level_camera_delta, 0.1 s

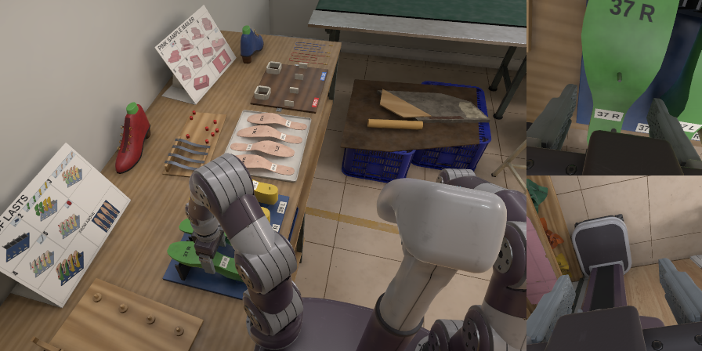R 368 836 501, 0 100 0, 96 0 -27, 94. L -181 968 554, 1 100 0, 27 -1 96, 79. Base. Camera 1946, -3 75 66, 100 4 0

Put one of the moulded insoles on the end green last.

R500500500500500500500 L526472514500505502500 B500500500
